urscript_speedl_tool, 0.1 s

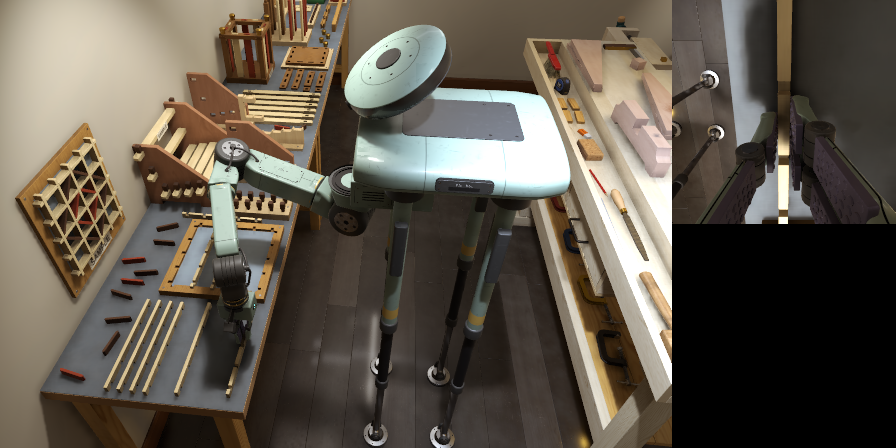R -254 1103 773, 0 100 0, -99 0 11, 8. Base. Camera 1133, -1 68 74, 100 1 0

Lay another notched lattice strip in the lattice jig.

speedl(in_tool([-0.069, 0.017, -0.135, 0.00, 0.00, 0.00]), a=5)
rq_move(254)
set_base([0.000, 0.000, 0.00])
